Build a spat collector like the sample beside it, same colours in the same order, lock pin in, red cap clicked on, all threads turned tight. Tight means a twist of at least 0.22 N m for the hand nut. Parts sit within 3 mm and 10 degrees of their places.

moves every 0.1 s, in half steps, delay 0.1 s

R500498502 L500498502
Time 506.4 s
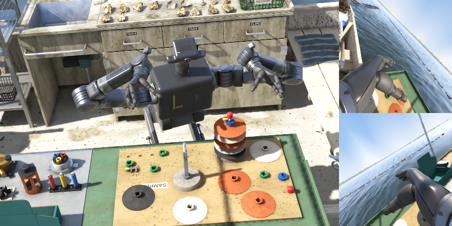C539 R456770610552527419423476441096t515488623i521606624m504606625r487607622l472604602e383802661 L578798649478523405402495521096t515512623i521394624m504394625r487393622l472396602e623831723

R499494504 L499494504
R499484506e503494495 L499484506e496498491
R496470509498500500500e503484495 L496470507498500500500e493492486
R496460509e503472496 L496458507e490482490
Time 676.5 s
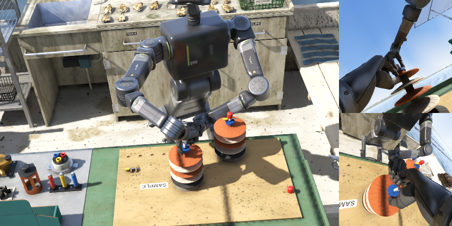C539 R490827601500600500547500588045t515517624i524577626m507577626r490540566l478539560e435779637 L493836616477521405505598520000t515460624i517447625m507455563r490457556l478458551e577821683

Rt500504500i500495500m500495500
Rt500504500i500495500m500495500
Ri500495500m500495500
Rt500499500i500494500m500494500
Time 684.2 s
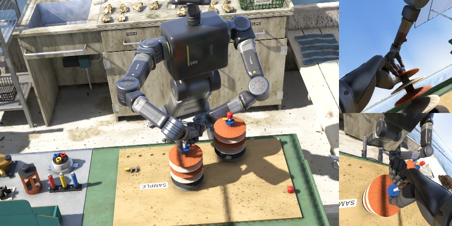C539 R490827601500600501545499589039t515519625i524574626m506573625r490541566l479539560e436778637 L493836616477521405505598520000t515460624i517447625m507455563r490457556l478458551e577821683

Ri500495500m500496500
Rt500499500i500494500m500495500
Ri500494500m500495500
Rt501513497i499494498m500495498r500500499l500500499
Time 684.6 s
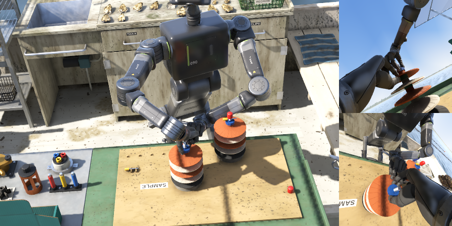C539 R490827601500600501545499589032t515521625i524568626m506568625r490541566l479539560e436778637 L493836616477521405505598520000t515460624i517447625m507455563r490457556l478458551e577821683

Rt502529492i498489496m500490495r500500497l500500497
Rt504540485i497484494m500485493l501500497
R500496502498514500500i498483494m500484493r500500497e489492504
R503496504498532500500i498482494m499483493r500500497l501501497
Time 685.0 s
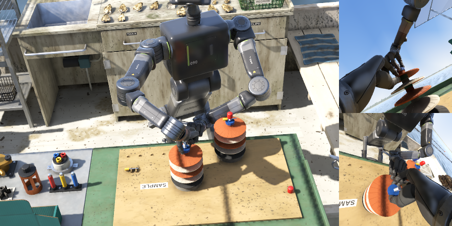C539 R490827601500600501545499589028t515524624i524566625m506567625r490541563l479539558e436778637 L493836616477521405505598520000t515460624i517447625m507455563r490457556l478458551e577821683

R503498504498564500500
R500498502500594500500r500500497e413500534
R500498502500610500500r500501497l500500498
R500498502500614500500e404492552
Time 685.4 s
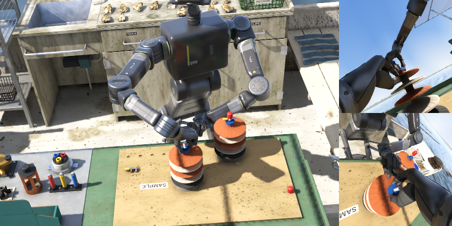C539 R490827600499600500576501565027t516525624i525566625m505567625r490541560l479540555e425777640 L493836616477521405505598520000t515460624i517447625m507455563r490457556l478458551e577821683

R502498502498612500500r500501497l500500498
R502498502498610498500e432476549
R500498502498600498500
R500498502500590498500i496482494r500501499l500501499e469468530
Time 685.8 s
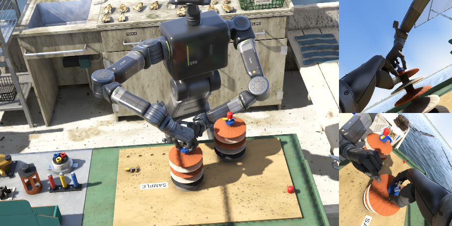C539 R490827600499600500600501493027t516525624i525566625m505567625r490542557l479540553e408774650 L493836616477521405505598520000t515460624i517447625m507455563r490457556l478458551e577821683

R500498500500582500500
R500496500500580500500
R500498500500580500500e498494502
R500498500500582500500
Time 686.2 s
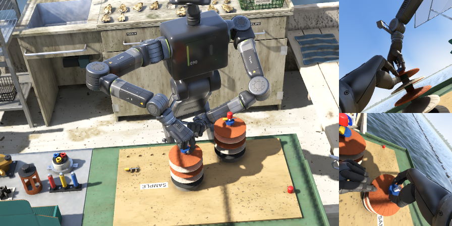C539 R490827601500600500579500439027t516525624i524566625m505567625r490542557l478541552e404769655 L493836616477521405505598520000t515460624i517447625m507455563r490457556l478458551e577821683

R500498500500588500500
R500498500500596500500
R500498502500604500500e562474462
R500498502500610500500
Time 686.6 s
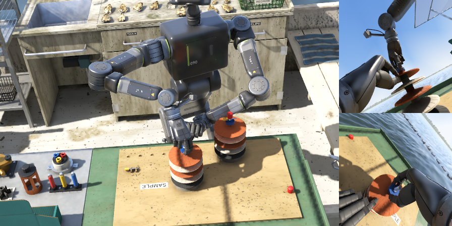C539 R490827600500600500531500405027t516525624i524566625m505567625r490542557l478541552e409767651 L493836616477521405505598520000t515460624i517447625m507455563r490457556l478458551e577821683

R500496502500616502500t502535486m500482492r499501499l500501499
R500496502500616502500
R499498504500616500500e599490461
R499498504500616500500
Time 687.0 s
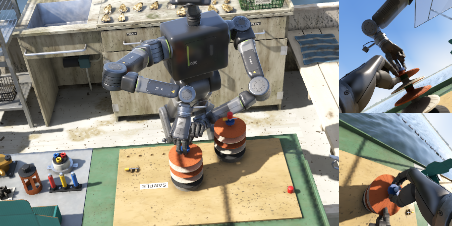C539 R490827600500600500456500410027t515525624i524566625m505567625r490543556l478542551e426763643 L493836616477521405505598520000t515460624i517447625m507455563r490457556l478458551e577821683

R499498504500614502500e594482479
R499498506500612502500e591474487
R501496506500598502500e574476494
R501496506500574500500e550488497
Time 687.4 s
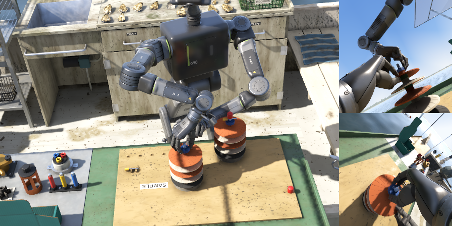C539 R489828600500600500405500468027t515525624i524566625m505567625r489543556l478542551e444760638 L493836616477521405505598520000t515460624i517447625m507455563r490457556l478458551e577821683

R501496506500542500500
R501496506500516500500
hold
hold
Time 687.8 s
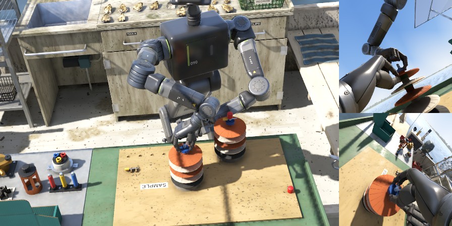C539 R489828600499600500400499504027t516525624i524566625m505567625r489543556l478542551e451759638 L493836616477521405505598520000t515460624i517447625m507455563r490457556l478458551e577821683

R501496504500496498500t501524493i498488497m501488496
R501496504500490498500t500506499i500497499m500497499
R503496504500482498500t500499500i500501500m500501500
R503498504500470500500t499499500i500501500m499501500 Lt505470485
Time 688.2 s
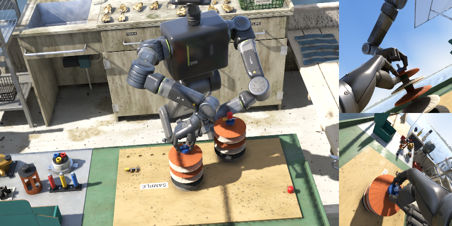C539 R489827600500600500400500500029t516523624i524567626m505568625r489543556l478542551e451759638 L493836616477521405505598520000t515460624i517447625m507455563r490457556l478458551e577821683

R502498502500442500500t499499500i500502500m500502500e473482509
R502498502500412500500t499498500i500502500m500502500
R500496502500396500500t499494499i500506499m500507499r500499502l500499501
R500498502500392500500t499492499i499508499m501510499r501497504l501498505e421486523
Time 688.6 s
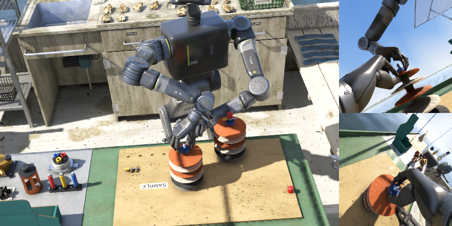C539 R489827600500600500410500456035t516521625i524571626m505571626r489543556l478542551e445756639 L493836616477521405505598520000t516460624i517448625m507455563r490457556l478458551e577821683

R500498502500392500500t499495500r500499505l500499504
R502498502500390500500i500503500m501502500r500499503l501498506e407500534
R502498502500390500500t500501501r500501504
R503496504500392500500t500501500
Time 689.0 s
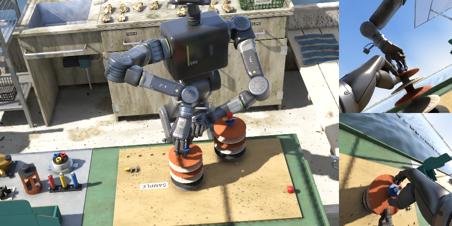C539 R490828600500600500464500407048t515515624i524578625m506579625r490541561l478540556e429754644 L493836616477521405505598520000t516460624i517447625m507455563r490457556l478458551e577821683

R501496504500392500500t500501500r500501503l500500502e400546541
R500496502500392498500r500500502
R500498500500402498500
R500498500500414498500r500499501l501500501
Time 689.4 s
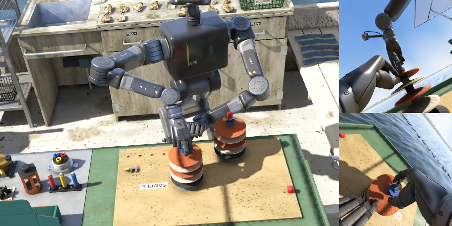C539 R490827601499600500537500407046t515516624i524577625m506577625r490542564l478539559e410761652 L493836616477521405505598520000t516460624i517448625m507455563r490457556l478458551e577821683

R502498502500420500500r500499501
R502498502500420500500
R502498502500422500500r500499501e493532497
R502498500500418500500e503556485 Lt503469485
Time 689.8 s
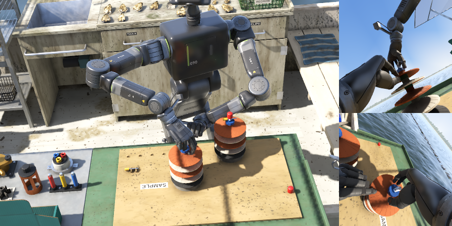C539 R490827601500600500581500441046t515516624i524577625m506577625r490541565l479539560e405766655 L493836616477521405505598520000t516460624i517448625m507455563r490457556l478458551e577821683

R500500502500410500500e514566477
R501500504500404500500e532560466
R501498504500398500500
R503498504500392500500
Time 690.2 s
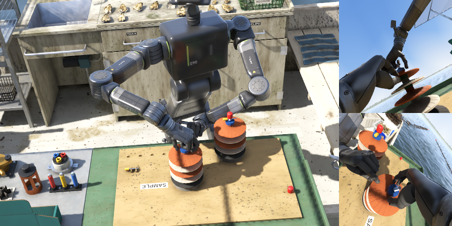C539 R490827600500600500600500498046t515516624i524577625m506577625r490540566l479539560e408777650 L493836616477521405505598520000t515461624i517448625m507455563r490457556l478458551e577821683

R503498504500390500500
R503498504500396500500e587504455
R501496504500412500500
R500496502500436500500e561488477
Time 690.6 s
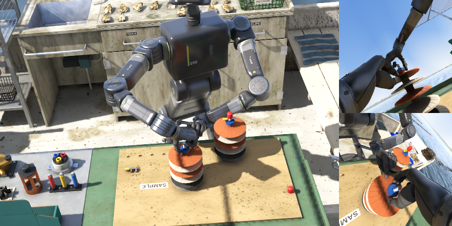C539 R490828601500600500576500565046t515516624i524577625m506577625r490540566l479539560e423781641 L493836616477521405505598520000t515461624i517448625m507455563r490457556l478458551e577821683

R500498502500466500500
R500498502498488502500
hold
hold
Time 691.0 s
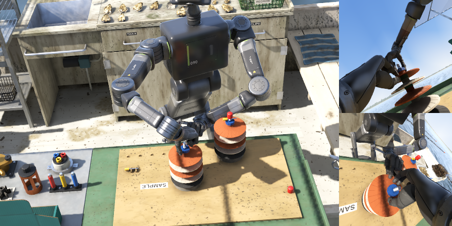C539 R490827601500600500560500580046t515516624i524577625m506577625r490540566l479539560e431779638 L493836616477521405505598520000t515461624i517448625m507455563r490457556l478458551e577821683

Rt500501500
Rt500505500i500496500m500496500
hold
Rt500505500i500496500m500496500
Rt500504500i500496500m500496500
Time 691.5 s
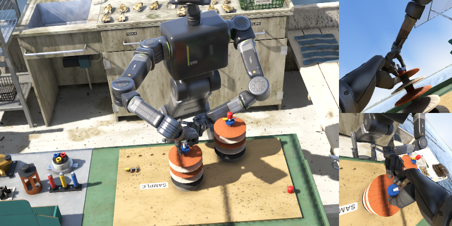C539 R490827601500600500560500580040t515519624i524574625m506575625r490540566l479539560e431779638 L493836616477521405505598520000t515461624i517448625m507455563r490457556l478458551e577821683

Rt500499500i500496501m500496501
Ri500496501m500496501
Ri500495500m501496500
Ri500493500m501495500
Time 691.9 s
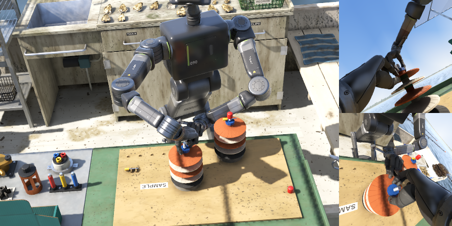C539 R490827601500600500560500580036t515519625i524570626m506570626r490540566l479539560e431779638 L493836616477521405505598520000t515461624i517448625m507455563r490457556l478458551e577821683

Ri500493500m500494500
Ri500499500m500495500
Rt501511498i499494498m499496498l500500499
Rt502526494i498488496m499491495r500500497l500500497
Rt503535489i497482494m499486493
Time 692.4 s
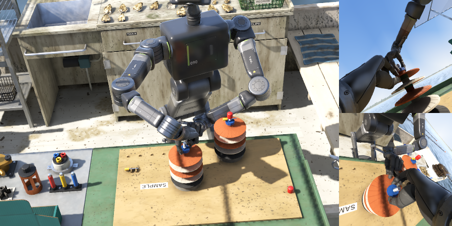C539 R490827601500600500560500580031t515520624i524566626m506566626r490540566l479539559e431779638 L493836616477521405505598520000t515461624i517448625m507455563r490457556l478458551e577821683

Rt502526493i498486495m500489495r500500497l501500497
R500496502500510500500r500500497l501501497
R502496502500526500500r500500497
R500498502500556500500r500500497l500500498
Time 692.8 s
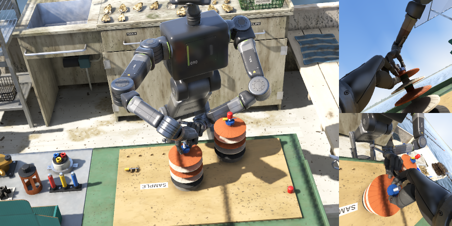C539 R490827601500600500564500577029t515522624i525566625m506566625r490540562l479540555e431779638 L493836616477521405505598520000t515461624i517448625m507455563r490457556l478458551e577821683

R500498502498582500500r500500497l500500498e423496533
R500498502498600500500t503526492m499488495l500500498
R500498502500606500500t504529491i497484495m499486494r500501498l500501498
R500498502500604498500t505533489i496483494m499484493r500501498l500501498e428486548
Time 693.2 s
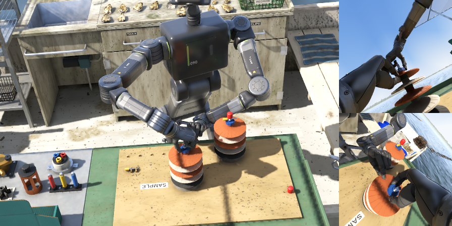C539 R490828600499600500595501531029t514522624i525565625m506566625r490540558l479540553e418779644 L493836616477521405505598520000t515461624i517448625m507455563r490457556l478458551e577821683

R500498502500600498500t505535487i496481493m499483492
R500498502498596498500r499501499l500501499
R500498502498590500500
R502496502500586500500t505534488r499502499
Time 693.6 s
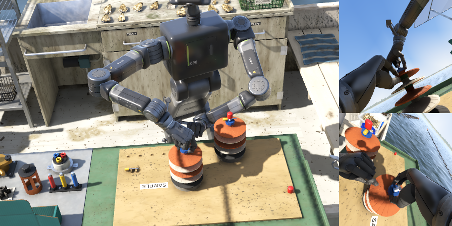C539 R490828600500600500594500465028t514523624i524565625m505566625r490541557l478541551e405776652 L493836616477521405505598520000t515461624i517448625m507455563r490457556l478458551e577821683

R502496502500584500500
R500496502500584500500
R500498502500590500500
R500498502500598500500
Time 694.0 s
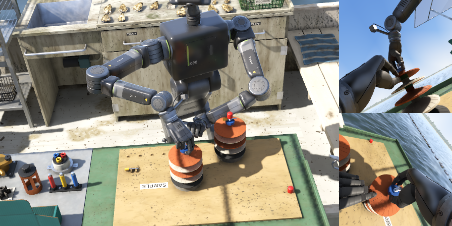C539 R490828600500600501559501419028t514523624i524565625m505566625r490542556l478542551e404773654 L493836616477521405505598520000t515461624i517448625m507455563r490457556l478458551e577821683

R500496502498604500500
R500496502498608500500e571482454
R501496504500602500500
R501496504500592500500e574480462
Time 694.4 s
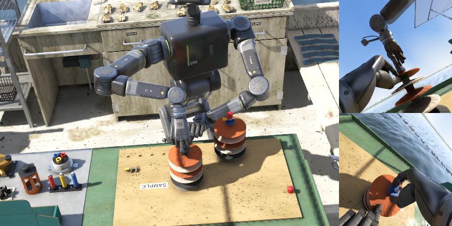C539 R490828600500600500494500400028t512523624i524565625m505566625r490542556l478542551e413771647 L493836616477521405505598520000t515461624i517448625m507455563r490457556l478458551e577821683

R501496504500582502500
R501496506500578502500
R501498506502578502500t511533488i498485494m500480492e568498473
R503496508502578500500e571482479
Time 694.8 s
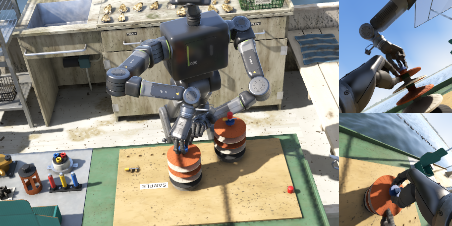C539 R489828600500600499442500419026t507524623i523562625m505569625r490542556l478542551e427768641 L493836616477521405505598520000t514461624i517448625m507455563r490457556l478458551e577821683

R505496507502562500500t515532488i498487495m500478490e561472487 Lt505468484i507533479
R505498507500534500500t516532488m499475489e534478496
hold
Rt515531488
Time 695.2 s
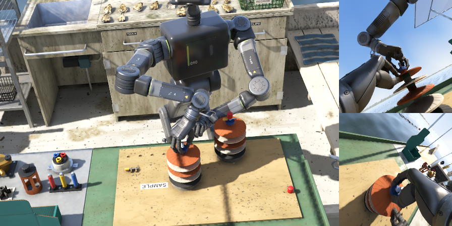C539 R489828600499600499418499443025t509526623i524561624m508570626r490542556l478542551e437764638 L493836616476521405505598520000t514461624i517448625m507455563r490457556l478458551e577821683

hold
hold
R507498505502514500500t515531488i497486495e516494497
R507496505502526498500e528484497
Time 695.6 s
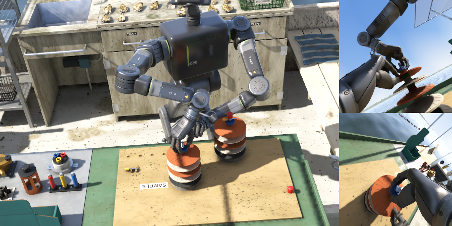C539 R489828600499600499418499443026t510525623i525562624m508570626r490542556l478542551e437764638 L493836616477521405505598520000t514461624i517448625m507455563r490457556l478458551e578821683

R507496505502534498500e532478498
R507498505502534498500e533476500
R509498504502534498500
R509498504502536498500
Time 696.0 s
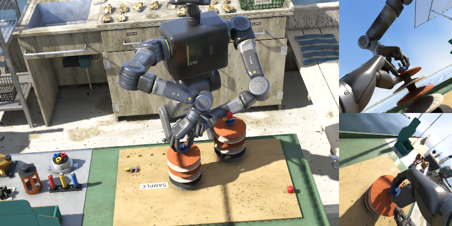C539 R488828600499600499407499462026t514525623i525563625m507570626r490542556l478542551e442760638 L494836616477521405505598520000t514461624i517448625m507455563r490457556l478458551e578821683

R509498506502534498500e528494497
R509498506502532498500e529484501
R509498506502522498500t513531488i496484494e521484502
Re510496500 Lt506468483
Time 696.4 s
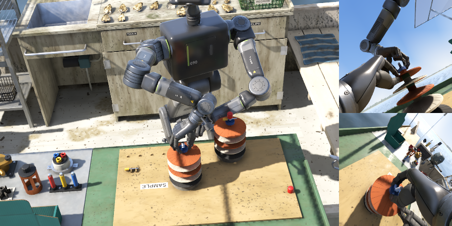C539 R488828600499600499401499483026t514526623i525563625m508570626r490542556l478542551e447759638 L494836616477521405505598520000t514461624i517448625m507455563r490457556l478458551e578821683

hold
Rt503524490m498475488
R508496511t492514494i498490496m498484493
Rt491511496i498488496m498482493
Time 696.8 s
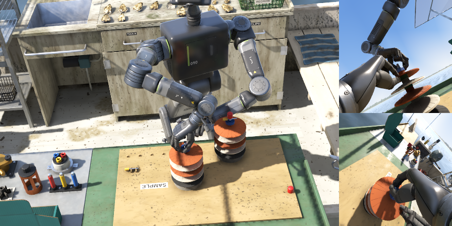C539 R489828599499600498401499485000t529547616i523555622m508562624r490542556l478542551e448758638 L494836617477520405505598520000t515461624i517448625m507455563r490457556l478458551e578821684

R508490513t492508498i499491497m498485495
R508482513t490492504i500504501m499498499r500499502l501499503
R508478513504494499500t490474507i502518502m499512500r500498505l501498507
R508478511504486499500t489468507i501522502m499518500r500498509l500498505
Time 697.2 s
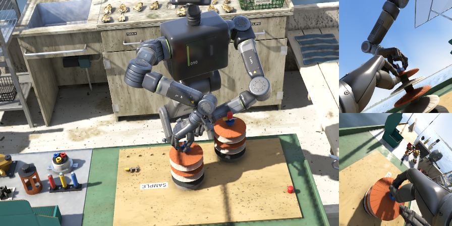C539 R489826599499600499401499486000t527547618i523557624m507562625r490542557l478541552e448758638 L494836617477520405505598520000t516461624i517448625m507455563r490457556l478458551e578821684

R505486507502480498500t489467505i501520501m499518501l500499503 L498502498502502500500
R501490504502474498500t491477501m499509500r500500504l500500502
R500488502502474500500t496493500r500500502
R500488500500474500500t500501500m500499500
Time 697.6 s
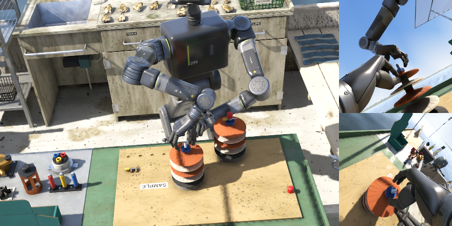C539 R489823601500600500404500471054t514511624i524579625m506580625r490540565l478540558e446756639 L494836616476520405505598520000t516461624i517448624m507455563r490457556l478458551e577821684

R502490500500480500500l501500501
R500490502500486500500t501503500
R500494502500492500500
R500496502500496500500l500500501
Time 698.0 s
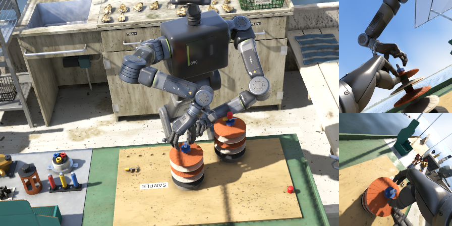C539 R489822601500600500409500459050t515514624i524579625m506579625r490540566l479539559e443754640 L494836616476520405505598520000t516461624i517448624m507455563r490457556l478458551e577821683

hold
hold
R500500502500494500500
R502502502500488500500
R503506504500478500500
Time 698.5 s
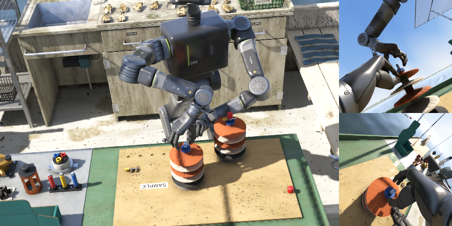C539 R489822600500600500410500457050t515514624i524579625m506579625r490540566l478539559e443754640 L494836616476520405505598520000t516461624i517448624m507455563r490457556l478458551e577821683

R503508504500472500500
R503510504500468500500e481496506
R503508504500470500500
R503508504500476500500
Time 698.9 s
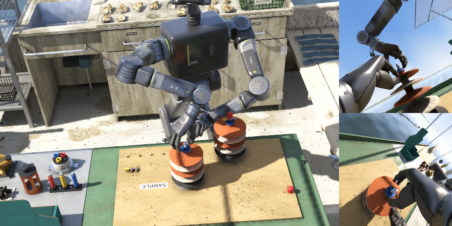C539 R490824601500600500418500442050t515514624i524579625m506579625r490540566l478539559e440754641 L493836616476520405505598520000t516461624i517448624m507455563r490457556l478458551e577821683

R503508504500484500500
R500512502
R500516502
hold
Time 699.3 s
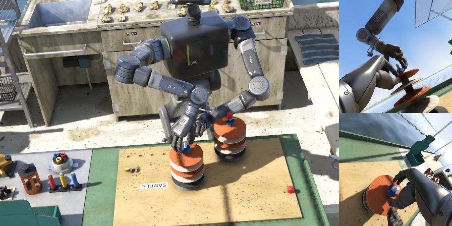C539 R490826601500600500426500432050t515514624i524579625m506579625r490540566l478539559e437755641 L493836616476520405505598520000t516461624i517448624m507455563r490457556l478458551e577821683

R502504502
hold
hold
hold
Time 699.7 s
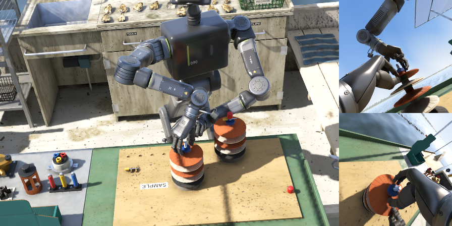C539 R490827601500600500426500432050t515514624i524579625m506579625r490540566l478539559e438756641 L494836616476520405505598520000t516461624i517448624m507455563r490457556l478458551e577821683

Rt500505500i500495500m500495500
hold
Rm500495500
Rt500504500i500496500m500495500
Rt500504500i500496500m500495500
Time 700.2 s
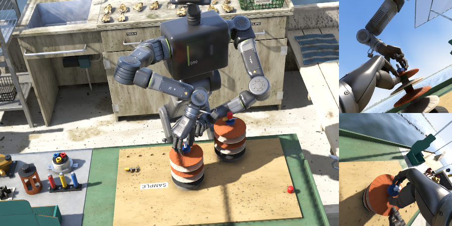C539 R490827601500600500426500433041t515519624i524575625m506574625r490540566l478539559e438756641 L493836616476520405505598520000t516461624i517448624m507455563r490457556l478458551e577821683

Rt500504500i500496500m500495500
Rt500504500i500496500m500495500
Rt500504500i500496500m500495500 Lt503467483i507532480
R500498502t500499500i500496500m500501500
Ri500499501
Rt501514497i499495499m500493497r500500499l501500499
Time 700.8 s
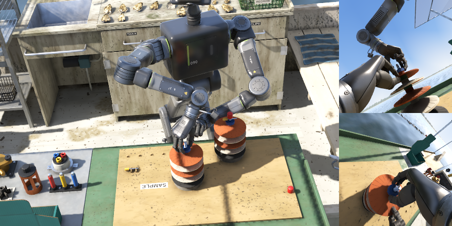C539 R490827601500600500426500433033t515521625i524568625m506569626r490540566l478539559e438756641 L493836616476520405505598520000t516461624i517448625m507455563r490457556l478458551e577821683

Rt502526493i498490497m500487496r500500497l501500497
R500498502500506500500t501518495i498493497m500490497
R500498502500518500500t501520495i498491498m500490497r500500497
R500498502500530500500t502523493i498490497m499488496r500500497l501500498
R501498504500534500500t503527492i498488497m499486495l501500498
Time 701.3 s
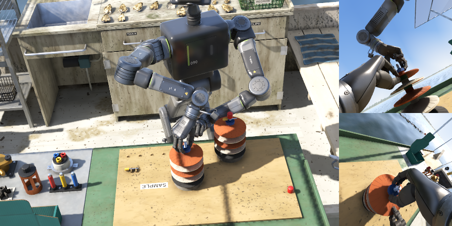C539 R490828601500600500423500436029t515524624i524568625m507568625r490540563l479540557e439756640 L493836616476520405505598520000t516461624i517448625m507455563r490457556l478458551e577821683

R501498504500534500500t505530490i498487496m499484494r500500497l500500498
R499498506500536500500t507533488i498485496m499482493r500500497l500500498e526500495
R501498508500536500500t509534487i498484495m499480492l500500498
R501498508500536500500r500501497l500501498
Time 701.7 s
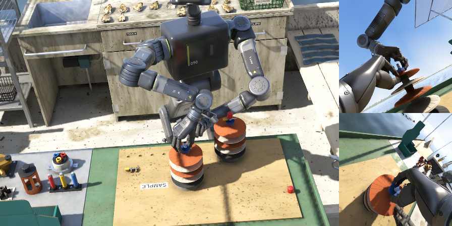C539 R490828600500600500410500456028t510525624i524567625m507569625r490540560l479540554e443757639 L494836616476520405505598520000t515461624i517448625m507455563r490457556l478458551e577821683

R505498507500528500500t512533487m499478491l500501498
hold
hold
Rt514532488m497476490r500501499l500501499
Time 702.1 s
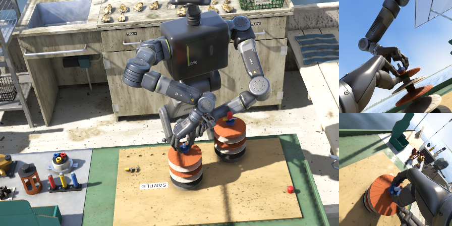C539 R489828600499600500404499472027t509527623i525567625m508571626r490540557l478541552e447757639 L494836616476520405505598520000t515461624i517448625m507455563r490457556l478458551e578821683

hold
R505498507502502498500t515535485i496482494m497474489r500502499
R505498507502508498500t515538483i496481493m498473488
R505498507500514498500t515539482
R507498507500518498500m498472487
R507498507500518498500m496472487
